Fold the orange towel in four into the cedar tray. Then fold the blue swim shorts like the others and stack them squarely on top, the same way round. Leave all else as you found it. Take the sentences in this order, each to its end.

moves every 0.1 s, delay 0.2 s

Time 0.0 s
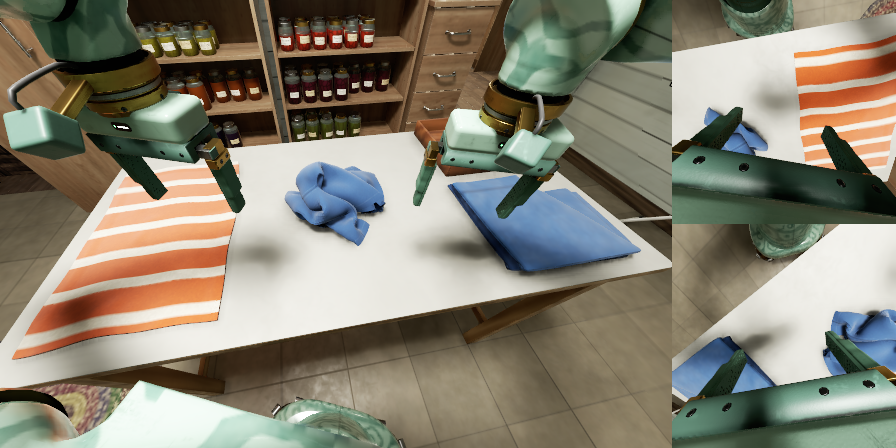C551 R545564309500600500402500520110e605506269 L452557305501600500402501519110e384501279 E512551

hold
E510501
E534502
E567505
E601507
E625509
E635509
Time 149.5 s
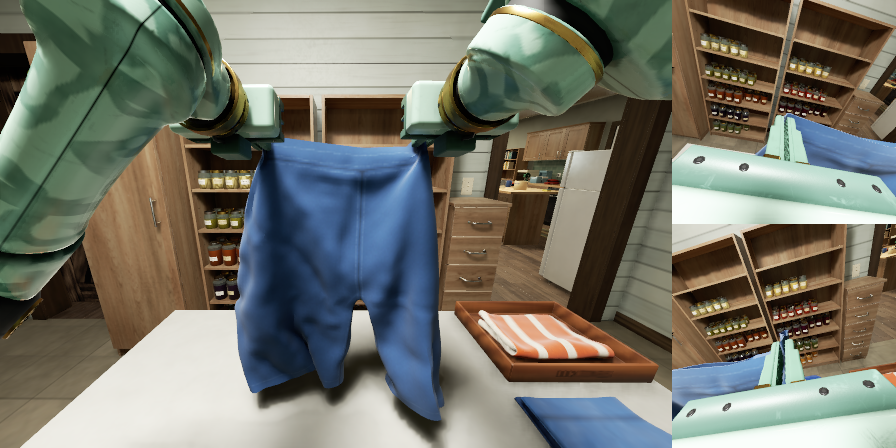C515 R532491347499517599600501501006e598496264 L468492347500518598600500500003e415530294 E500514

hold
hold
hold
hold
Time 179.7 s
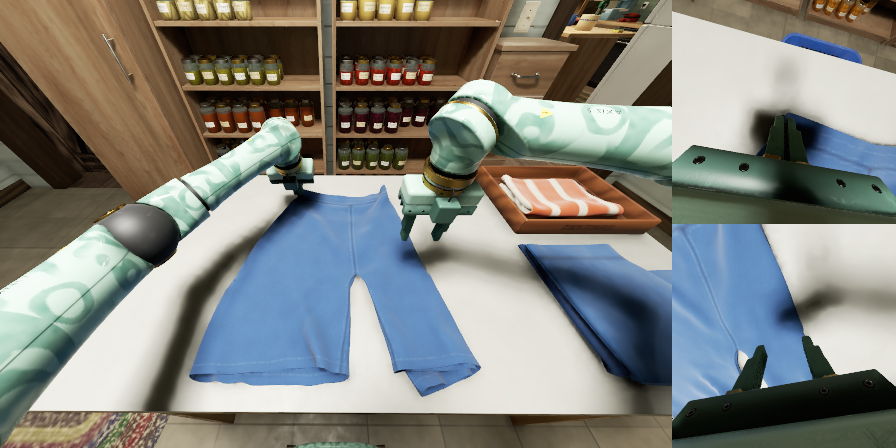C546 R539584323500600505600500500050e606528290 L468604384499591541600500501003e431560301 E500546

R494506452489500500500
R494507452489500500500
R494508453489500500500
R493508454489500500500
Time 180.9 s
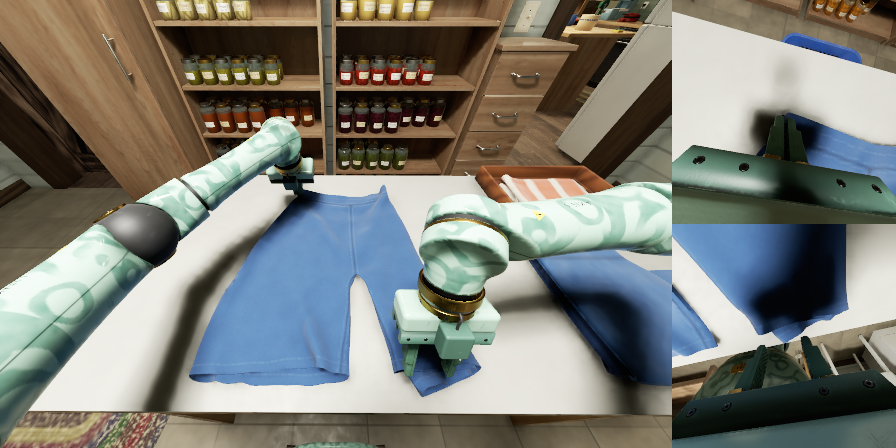C546 R533598269500593464600500500047e605544291 L468604384499591541600500501003e431560301 E500546

R500500499
hold
R500500500
R501503499
R501507498
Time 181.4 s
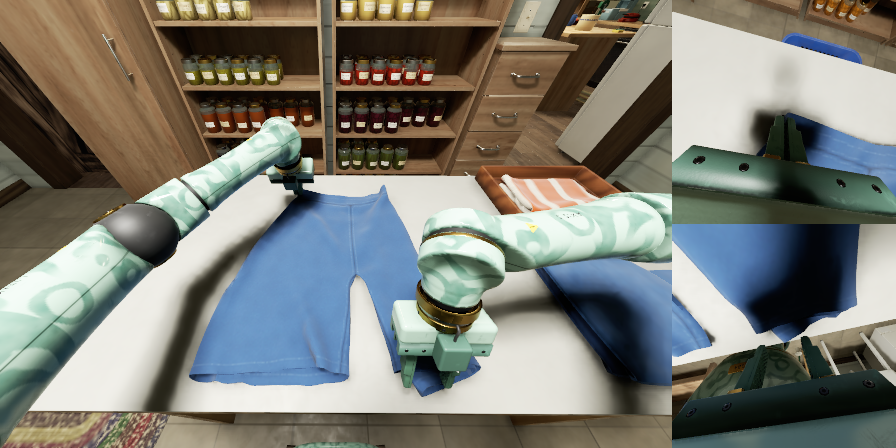C546 R532600266500593462600500500047e605546292 L468604384499591541600500501003e431560301 E500546

R501508498
R501508498
R501508498
R501508498
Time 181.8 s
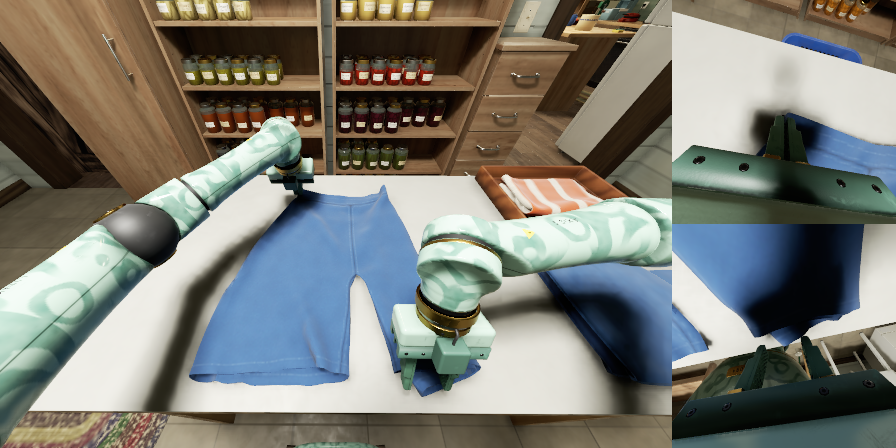C546 R532602266500593462600500500047e605547291 L468604384499591541600500501003e431560301 E500546

R501505498
hold
hold
hold
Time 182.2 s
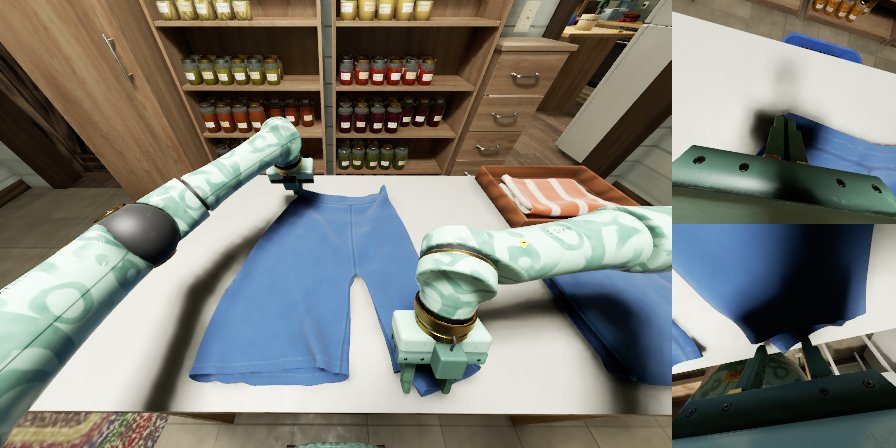C546 R533606265500592462600500500047e605549291 L468604384499591541600500501003e431560301 E500546

hold
R500500500
R500501500
R500502500
R500502499
R500502499
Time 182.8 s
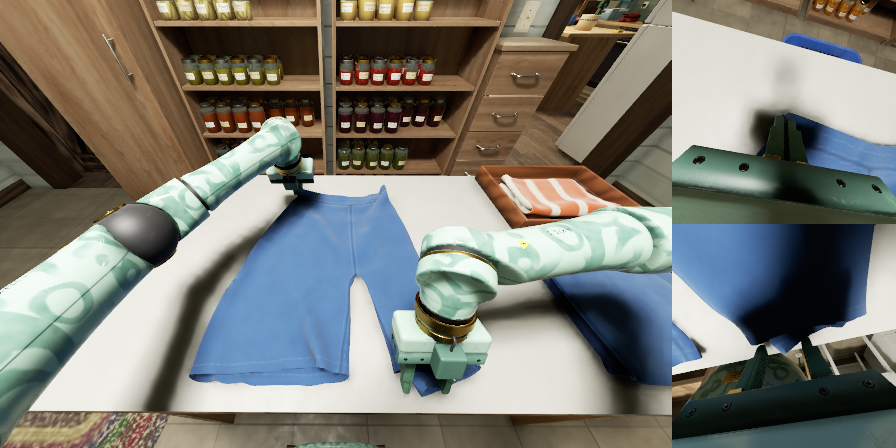C546 R533606266500593462600500500047e605549291 L468604384499591541600500501003e431560301 E500546

hold
R500501500
R500502500
hold
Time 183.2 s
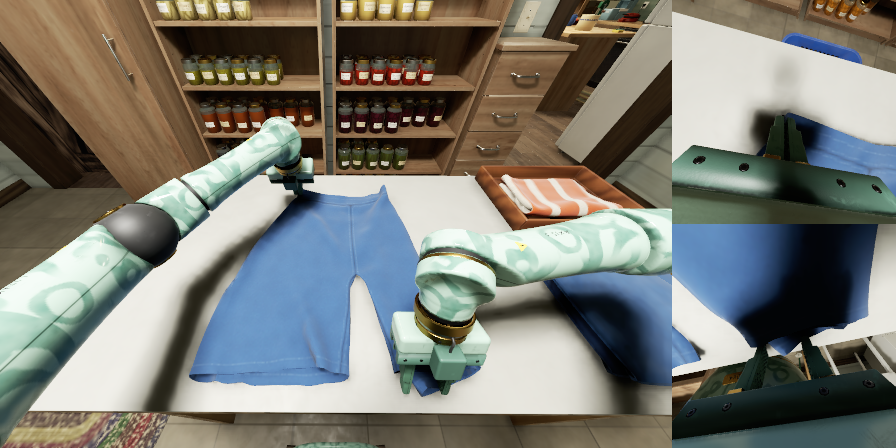C546 R533607266500593462600500500047e605550291 L468604384499591541600500501003e431560301 E500546

R500501499
R500501499
hold
hold
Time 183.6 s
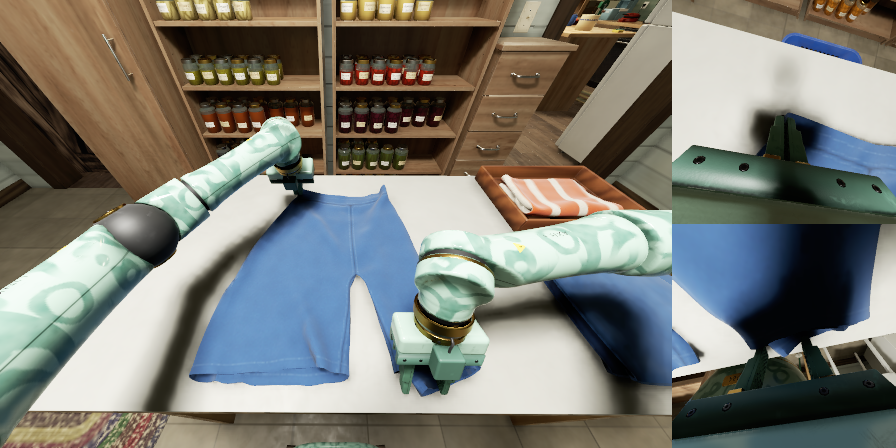C546 R533608266500593462600500500047e605550291 L468604384499591541600500501003e431560301 E500546

R500500500500500500493
hold
R501500499500500500493
hold
R502501499500500500491
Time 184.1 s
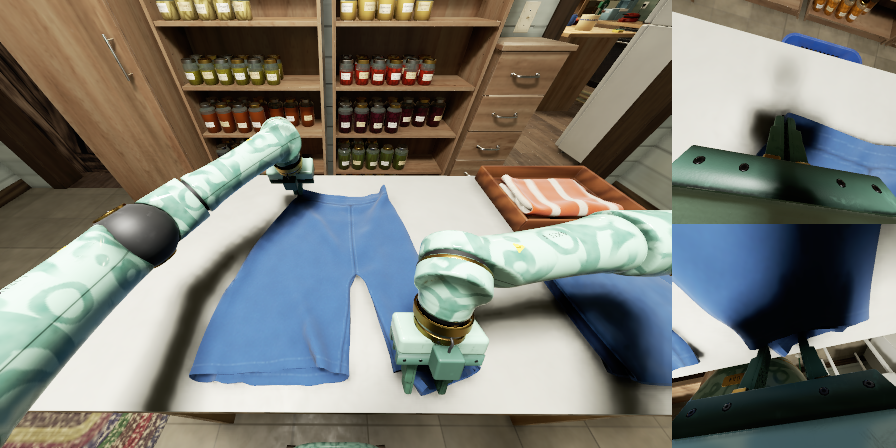C546 R533608266500593462600500500040e605550291 L468604384499591541600500501003e431560301 E500546

hold
R501501499500500500495
R501501499
R502501500500500500492
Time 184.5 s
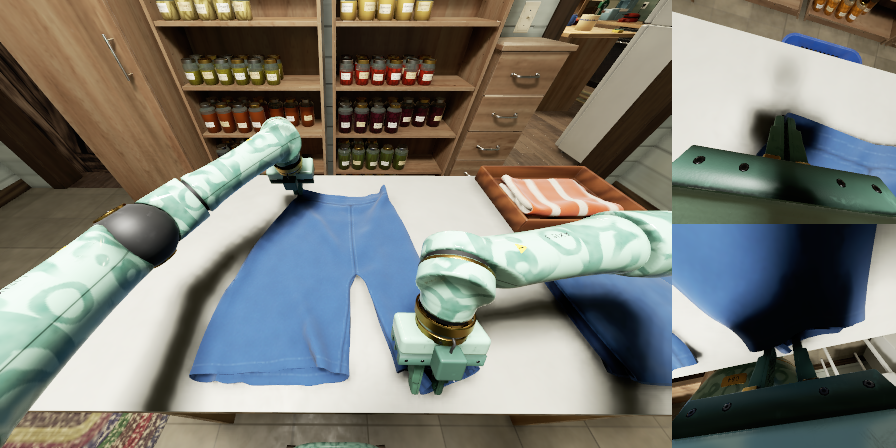C546 R534608266500593462600500500024e606550290 L468604384499591541600500501003e431560301 E500546

hold
R502502499500500500495
hold
R502501499
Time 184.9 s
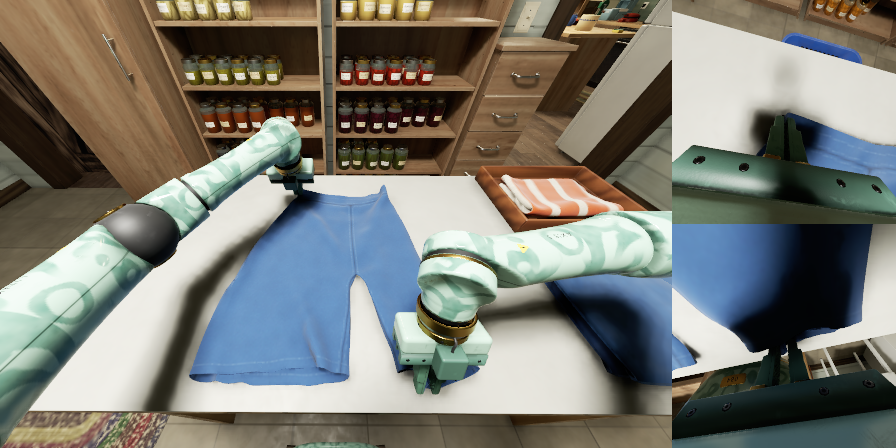C546 R534608266500592462600500500012e606550290 L468604384499591541600500501003e431560301 E500546

hold
R502501499
hold
R501502499
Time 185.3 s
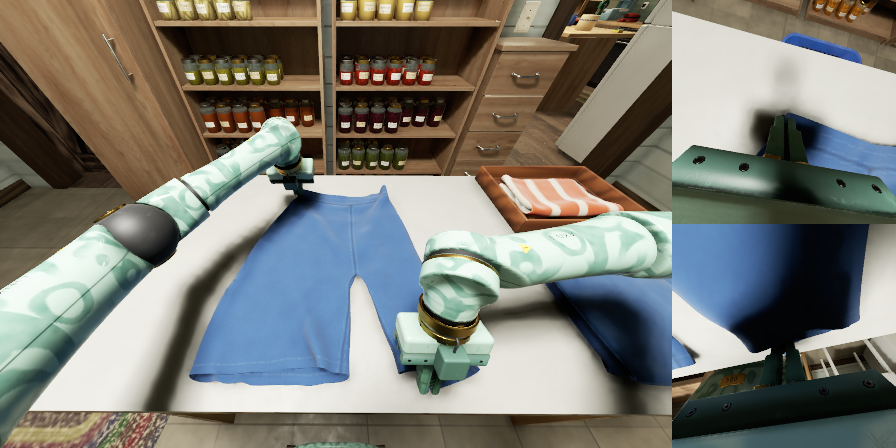C546 R535608266500592462600500500006e607550290 L468604384499591541600500501003e431560301 E500546

hold
hold
R501501499
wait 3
R505500499499500500500
R511499498498500500500
R518496497497500500500
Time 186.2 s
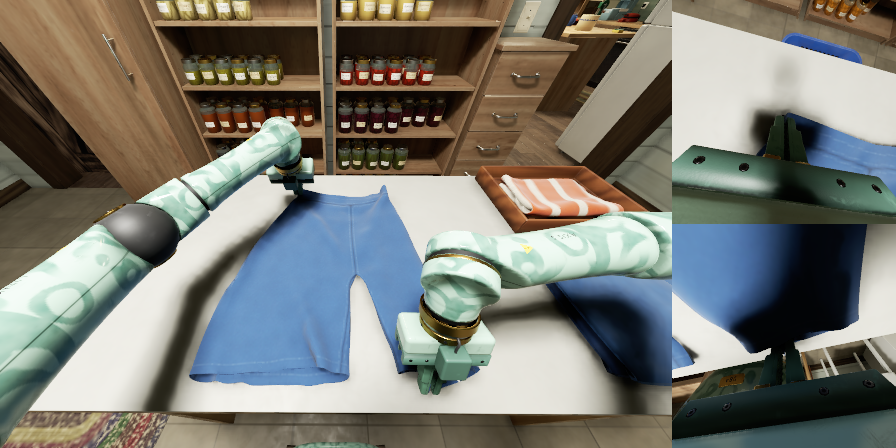C546 R535608266500593462600500500006e607550289 L468604384499591541600500501003e431560301 E500546

R523494497496499500500
R525493498496499500495
R525493498496500500500
R525493499497501501500
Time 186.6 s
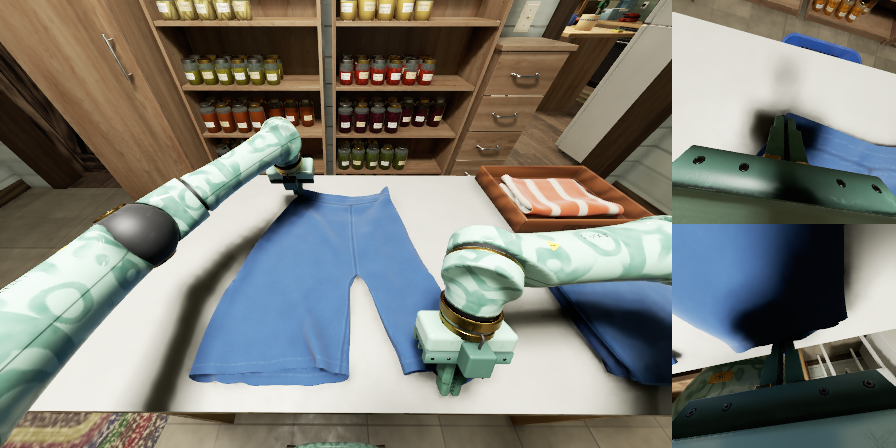C546 R543606265500591458600500501005e614548284 L468604384499591541600500501003e431560301 E500546

R525493500498501502500
R525492501500501503500
R525492502500502503500
R524491503500502503500
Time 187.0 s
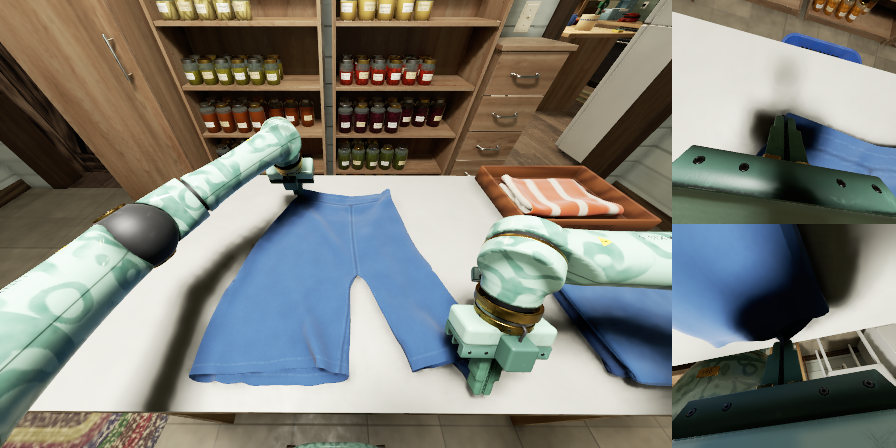C546 R552604265498589455600502499003e623545273 L468604384499591541600500501003e431560301 E500546

R523491503500501503500
R522489504502502503500
R521488505503502504500
R521487506504502505500
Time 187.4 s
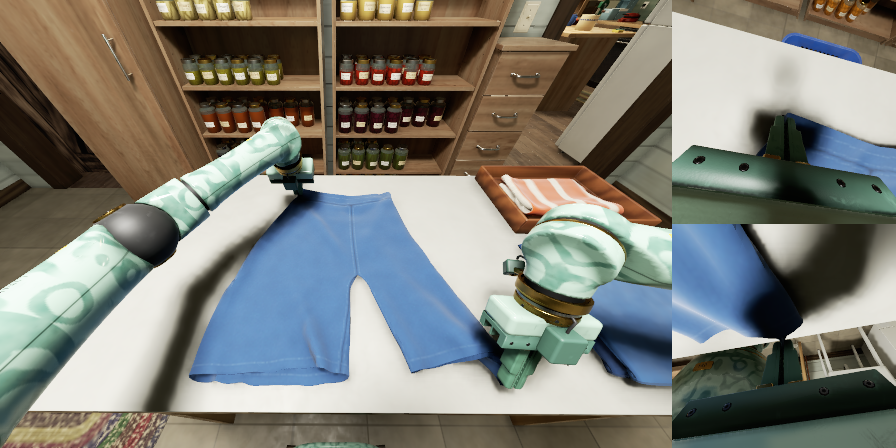C546 R562600267492589455600508497003e632542260 L468604384499591541600500501003e431560301 E500546

R520487507504502505500
R518487508504502504500
R515488507504502503500
R511491506503501502500
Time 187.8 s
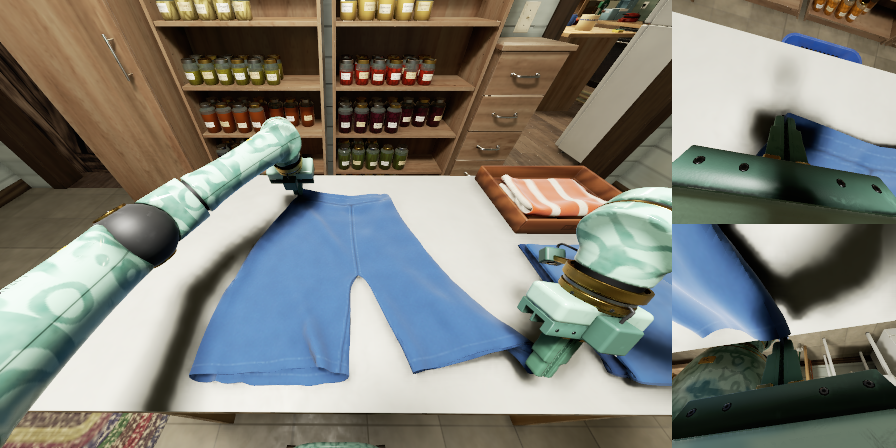C546 R571595270484590460599515494003e636540246 L468604384499591541600500501003e430560301 E500546

R507493504502501502500
hold
R501498500
hold
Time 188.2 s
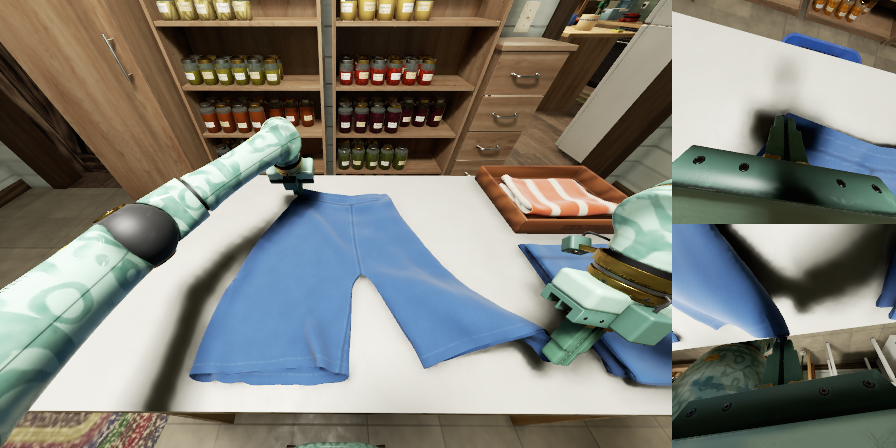C546 R576591272480591465598519493003e638540240 L468604384499591541600500501003e431560301 E500546

hold
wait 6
R500500499500500500540
R500500499500500500540
R500499499500500500540
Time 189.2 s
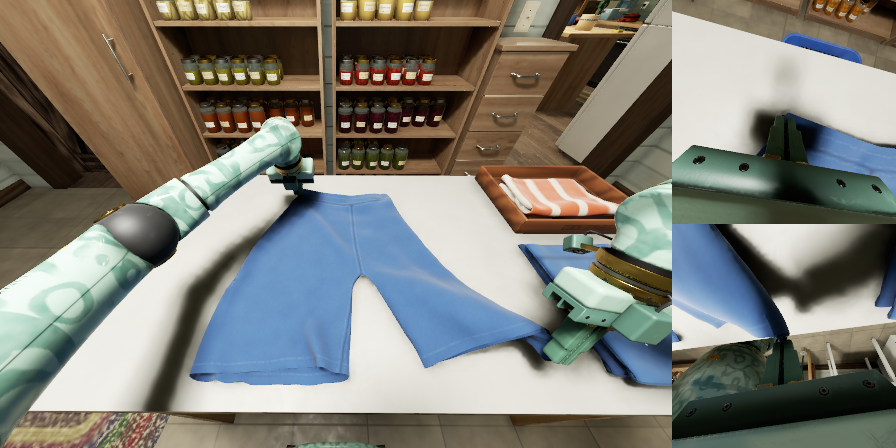C546 R576591273480591465598519493003e638540239 L468604384499591541600500501003e431560301 E500546

R500499500
hold
hold
hold
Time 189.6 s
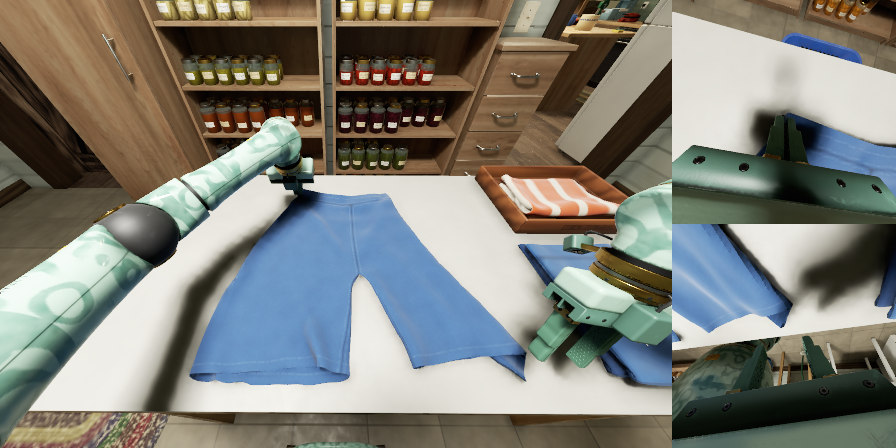C546 R576591273480591465598519493050e638540239 L468604384499591541600500501003e431560301 E500546

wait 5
R502488500500499499496
R504476502500499498490
R505467506499499496500
R505466510499498495500
R501477515502498495500
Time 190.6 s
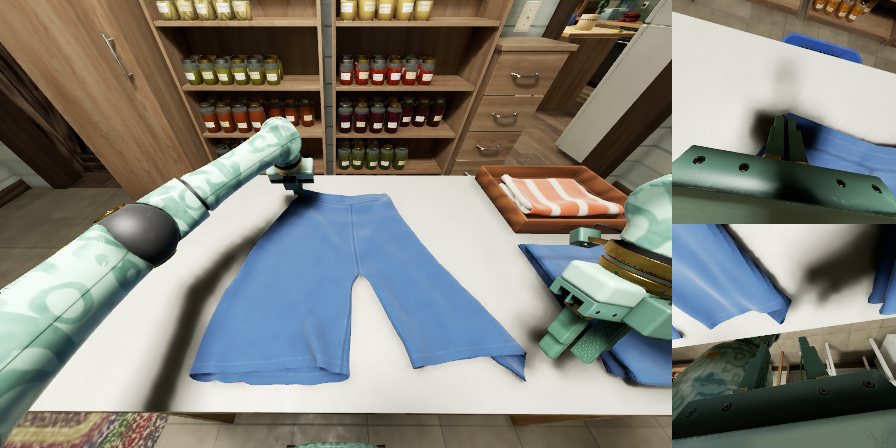C546 R577586273481592465598518494040e638539240 L468604384499591541600500501003e431560301 E500546

R497491520507499496500
R493498526509499497500e495491519
R489500532510499497500
R485500539511500497500
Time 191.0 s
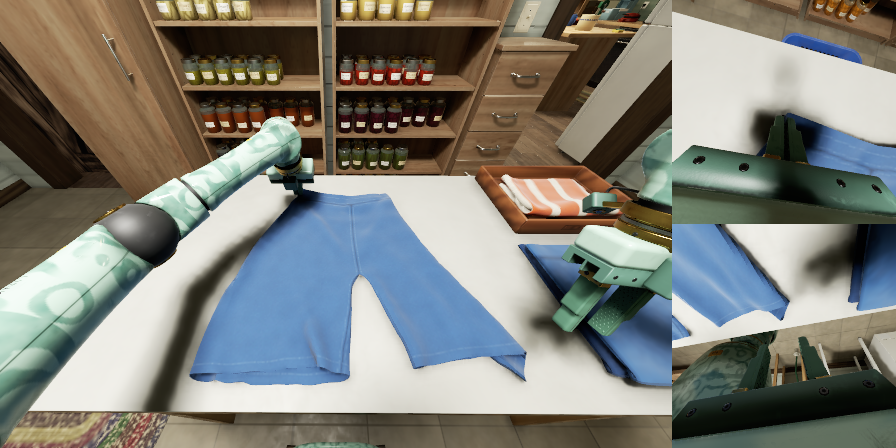C546 R578577279488594468599512496040e636536247 L468604384499591541600500501003e431560301 E500546

R482500543511500497500
R480499546511500497500
R478499549511500497500
R477500550511499497500
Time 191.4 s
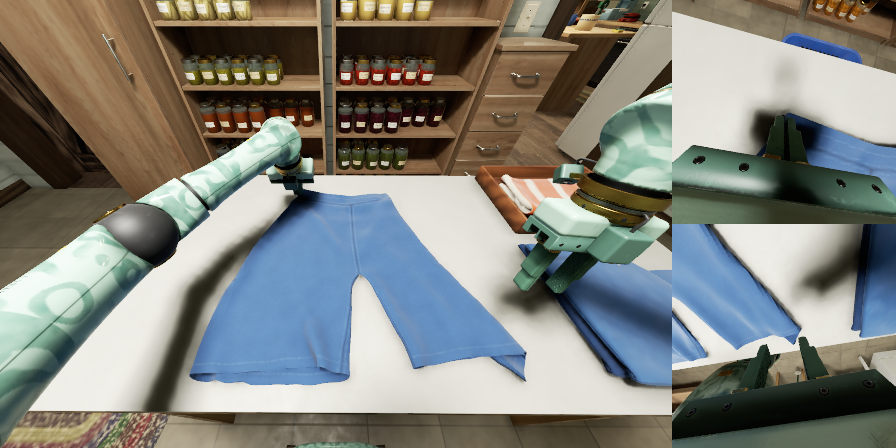C546 R572577295492598482600508498040e632533259 L468604384499591541600500501003e431560301 E500546

R477500550511499497500
R477499549511500497500
R477499547511500497500
R478500544511500498500
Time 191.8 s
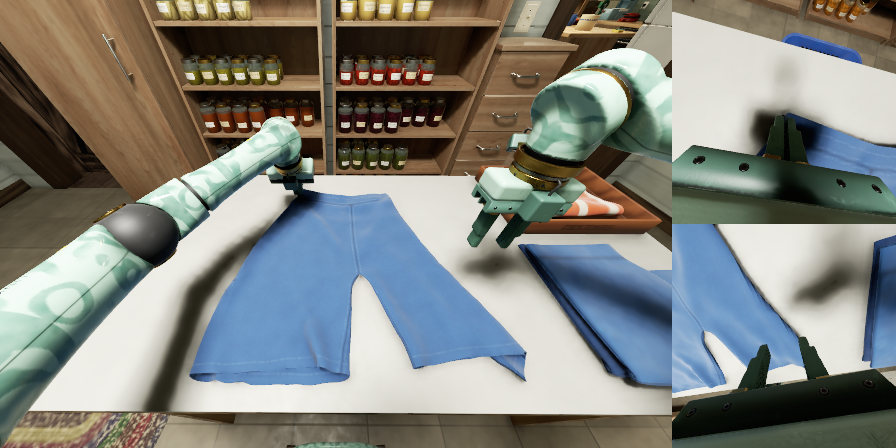C546 R562577315497600496600503500040e622530274 L468604384499591541600500501003e431560301 E500546

R478501542510500499500
R479503540509500499500
R479504539508500500500
R478506538508500500500
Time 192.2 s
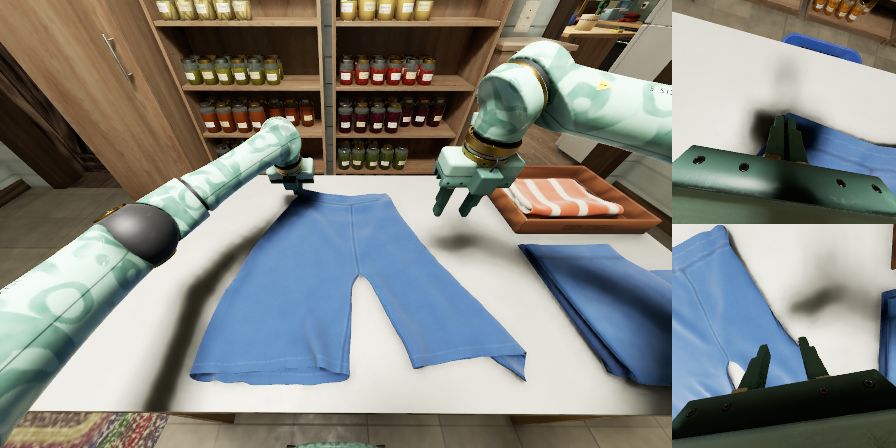C546 R553577334500600510600500500040e611529285 L468604384499591541600500501003e431560301 E500546

R478508538508500500500
R478511538509500500500
R477512538509500500500
R477513537508500500500
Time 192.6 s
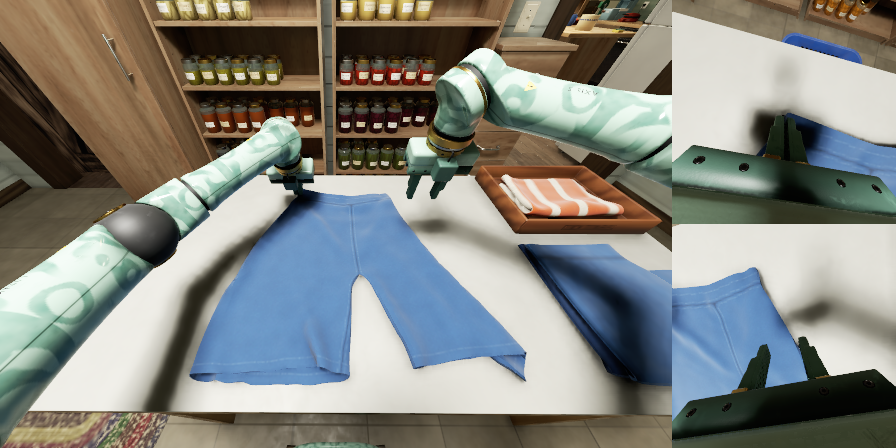C546 R544580350500598520600499501040e600531294 L468604384499591541600500501003e431560301 E500546

R477513536508500500500
R478513533507500501500
R481512528507500501500
R485509521506500500500
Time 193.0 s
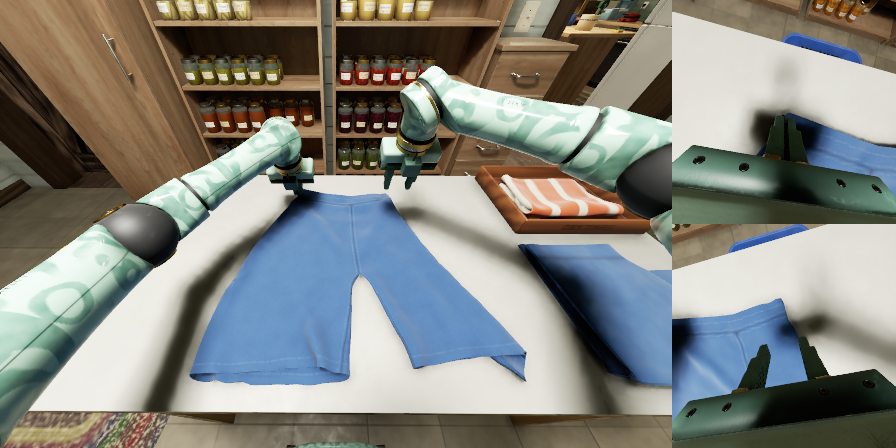C546 R535584363501596529600499500040e588535300 L468604384499591541600500501003e431560301 E500546

R490506515504500500500
R495503508
hold
hold
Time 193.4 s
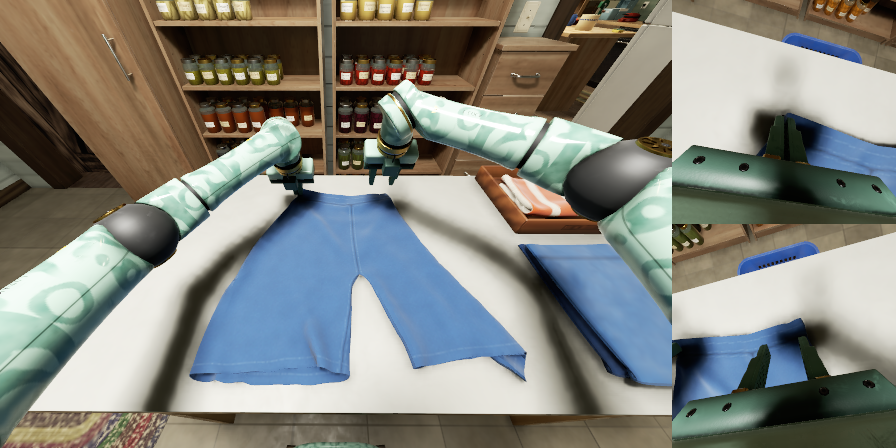C546 R527589375500593537600500500040e579538303 L468604384499591541600500501003e431560301 E500546

hold
R495501501 L500499500500501499500
R489504503500500500504 L500499500500501497500
R483507506 L499499500500502496500
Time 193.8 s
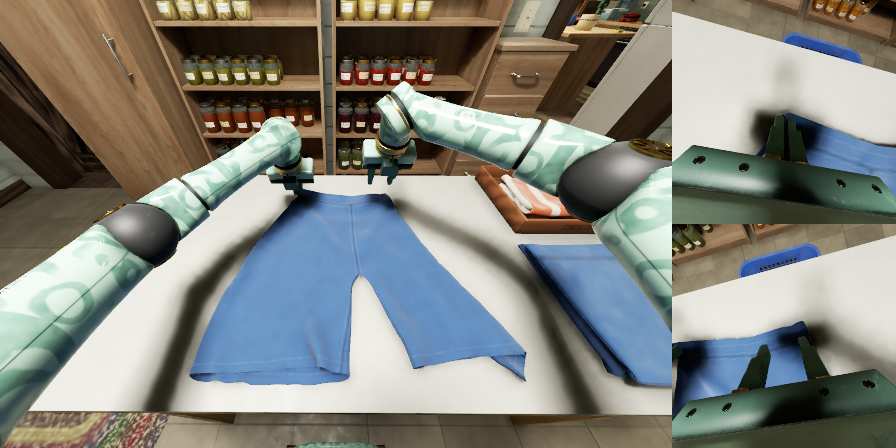C546 R527589376500593537600500501040e578539303 L468604384499591541600500501003e431560301 E500546

R480511507501500500504 L499499499501502495500
R480513506 L500499500501502494500
R483514505 L500499500500503494500
R487516504 L500499499500503493500
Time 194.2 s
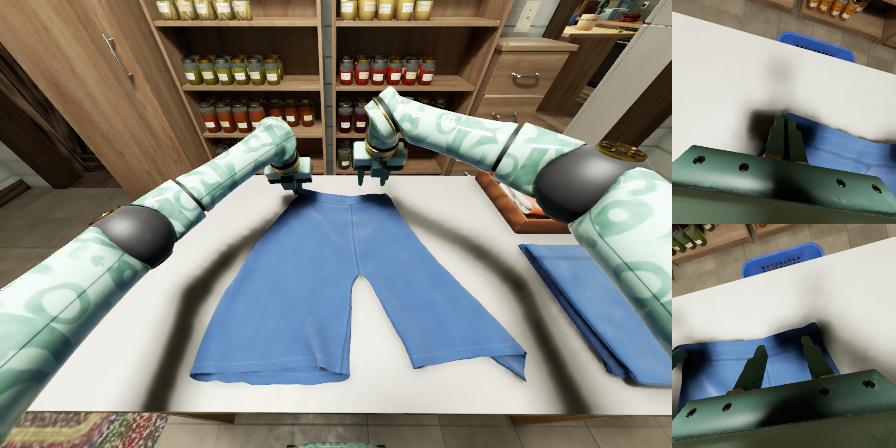C546 R521593378500593537600500501048e571541305 L468604384505591541600495498003e428561300 E500546

R490517504 L499500499500503493500
R493517502 L500499500500503492500
R495517501 L500499500500503492500
R497513500 L500499500500503494500
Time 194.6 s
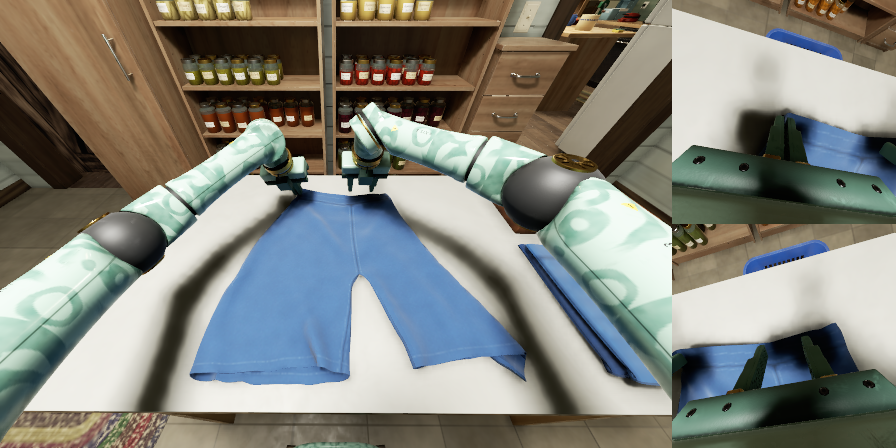C546 R515598380500593538600500500048e564545305 L468604384514590541599487495003e425563299 E500546

R498509500 L500499499500502496500
R499504499
hold
L500499500500500499500
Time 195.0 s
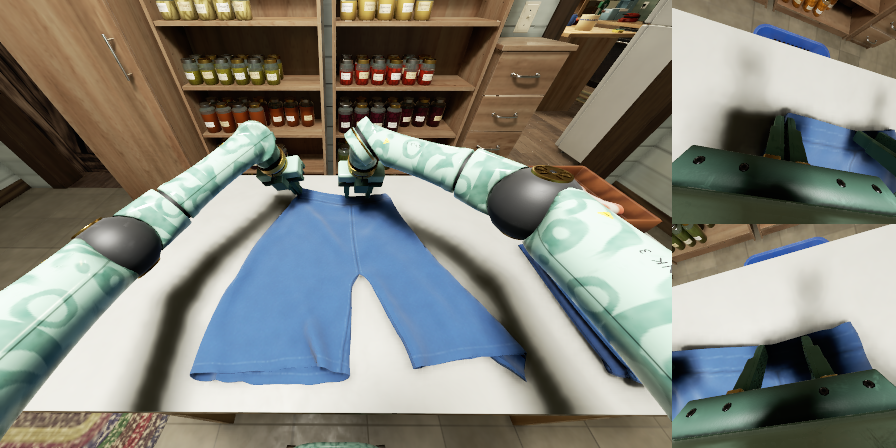C546 R513605380500593538600500501048e561548305 L468604384524589539597478490003e423564298 E500546

hold
R500500500
hold
hold
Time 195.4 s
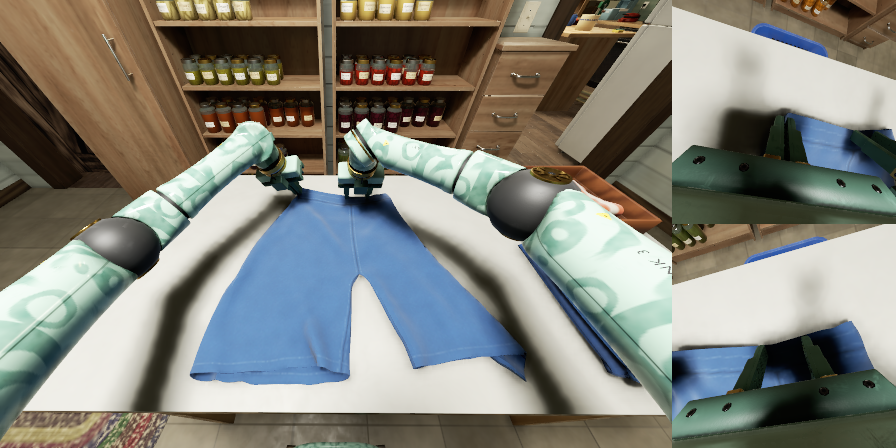C546 R513606380500592538600500501048e561548305 L468604384526588539597476490003e423564298 E500546

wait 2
R501500499
R501502499
R500503499
R499504500500500500503
R500504500500500500503
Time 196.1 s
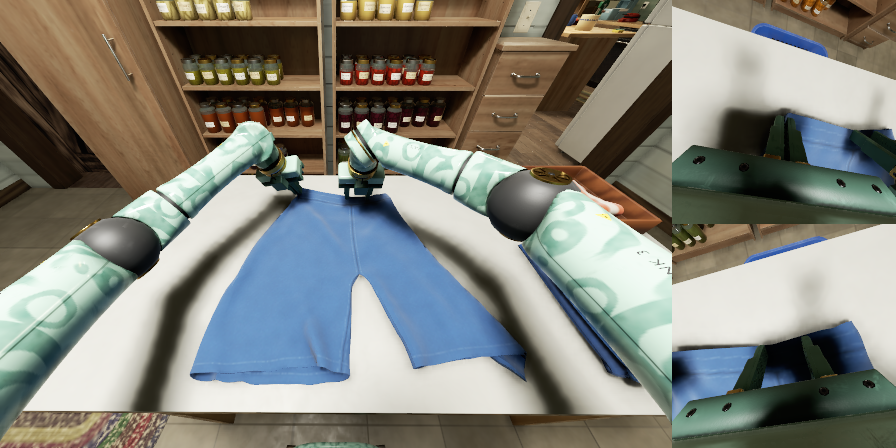C546 R513606380500592538600500501048e561549305 L468604384526588539597476490003e423564298 E500546

R500503499
R501503499500500500497
hold
hold
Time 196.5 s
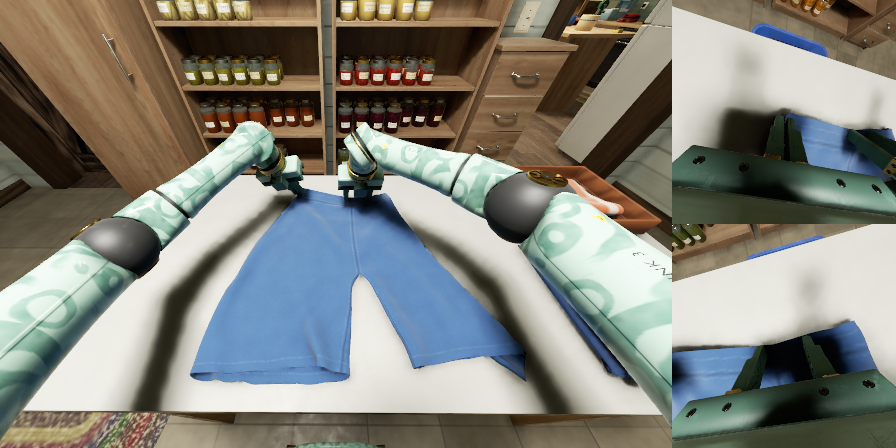C546 R513608380500592538600500501051e561549305 L468604384526588539597476490003e423564298 E500546

R500504500
hold
R500503499
hold
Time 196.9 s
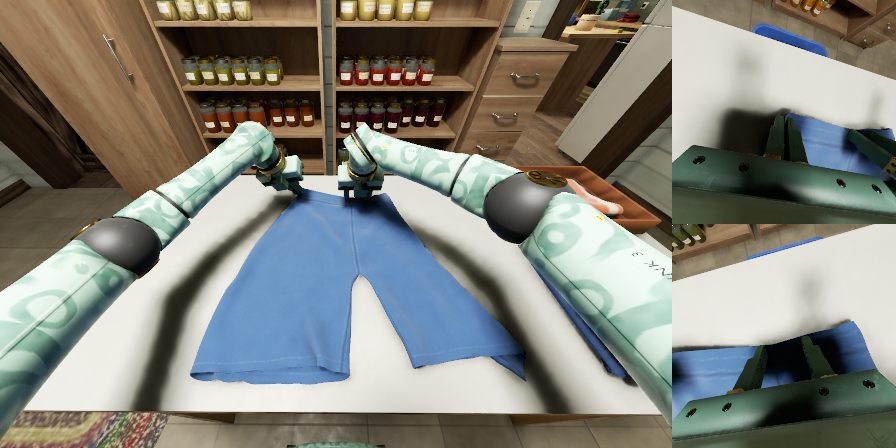C546 R513608381500592538600500501048e561549305 L468604384526588539597476490003e423565298 E500546

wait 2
R500503499499501500493
R499503499
R497503500499500501490
R496503500500500501492
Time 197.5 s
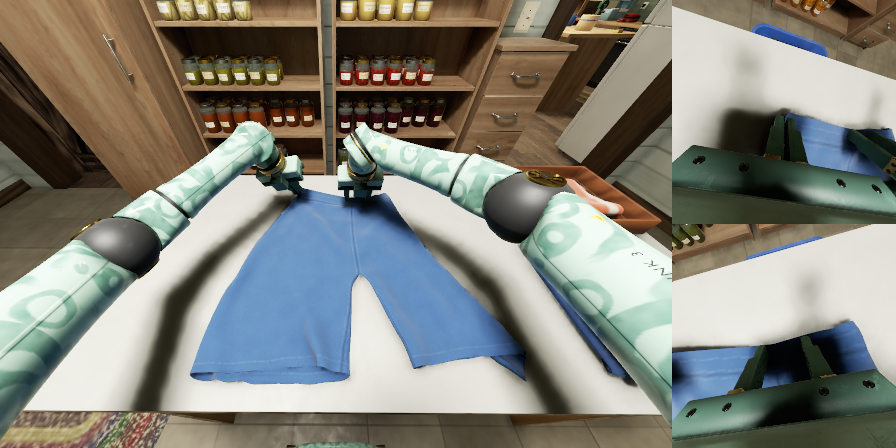C546 R513608380501592538600499500042e561549305 L468604384526588539597476490003e423565298 E500546

R496503499500500500490
R496503499
R496503499500500500492
R495503499
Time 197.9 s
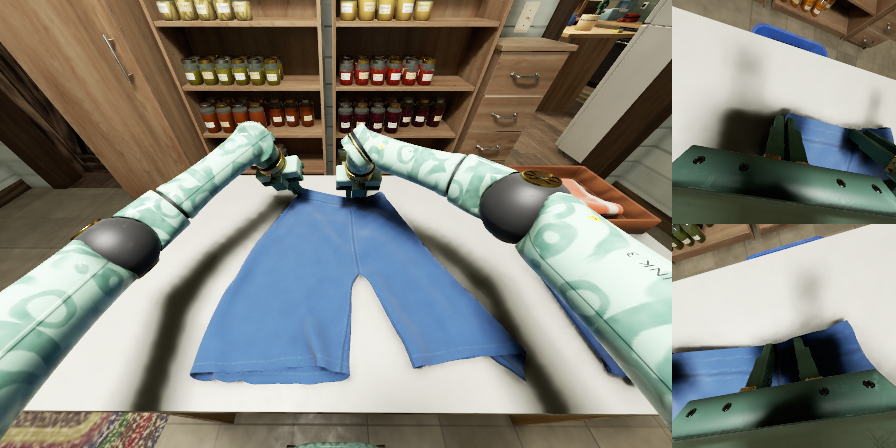C546 R512608381500592538600500500028e559549305 L468604384526588539597476490003e423564298 E500546

R496503499499500501492
R496503499
R496503499499500500493
R495503499500500500500
